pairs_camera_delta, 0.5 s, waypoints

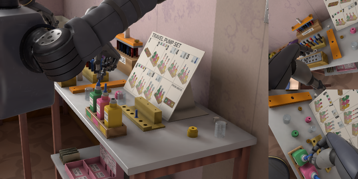R -121 -50 1419, -20 98 9, 55 4 83, 0, tips 15 38 124, 16 55 125, 7 45 63, -10 42 56, -22 42 51. L -365 -230 1610, -1 94 34, -73 22 -65, 96, tips 15 12 123, 21 -106 124, 4 -106 125, -13 -107 122, -28 -104 102. Base. Camera 1413, 1 -94 -34

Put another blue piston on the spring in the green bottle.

R: position x=-9 y=+12 z=-10 rotation rx=+17.2 ry=+4.5 rz=-11.9 grip=+1 thumb thumb_x=+2 thumb_y=+14 thumb_z=-5 index index_x=+3 index_y=-13 index_z=-5 middle middle_x=+0 middle_y=+0 middle_z=+0 ring ring_x=+0 ring_y=+0 ring_z=+0 little little_x=+0 little_y=+0 little_z=+0 | L: position x=+0 y=+0 z=-1 | base forward=+0 left=+0 turn_left=+0.0
